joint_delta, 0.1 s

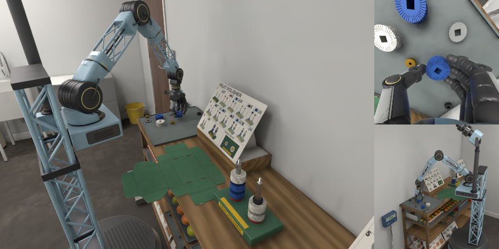R joints -24 48 -3 100 4 32 -5, 687 257 64, 0 0 -100, 91 41 -1, 52, tips 0 -36 176, 30 30 177, 0 39 178, -30 30 177. Torso joints 631. Base. Camera -86 -1053 740, 48 75 -45, 83 -56 -5

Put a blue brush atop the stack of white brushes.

R539462504550494489468485t500508498i500499500m500489498r500499500 B500500500
